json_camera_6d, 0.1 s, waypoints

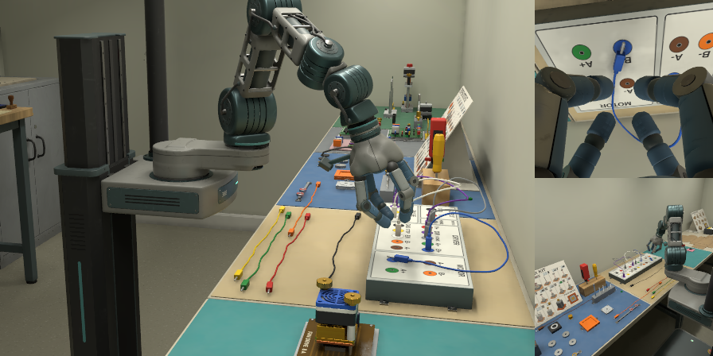R 247 68 1314, 37 92 15, 84 -40 37, 33, tips 0 -27 158, 26 0 158, 0 25 157, -26 0 158. Base. Camera 525, 1 -97 -24
{"arm": {"position": [0.247, 0.068, 1.314], "rotation": [-0.401, 0.011, 0.916, 0.840, -0.395, 0.372], "gripper": 0.033, "thumb": [0.000, -0.027, 0.158], "index": [0.026, 0.000, 0.158], "middle": [0.000, 0.025, 0.157], "ring": [-0.026, 0.000, 0.158]}, "base": [0.000, 0.000, 0.000]}

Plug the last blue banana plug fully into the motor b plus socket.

{"arm": {"position": [0.252, 0.065, 1.310], "rotation": [-0.337, -0.134, 0.932, 0.924, -0.235, 0.300], "gripper": 0.032, "thumb": [0.000, -0.026, 0.158], "index": [0.026, 0.000, 0.157], "middle": [0.000, 0.025, 0.157], "ring": [-0.026, 0.000, 0.158]}, "base": [0.000, 0.000, -0.001]}
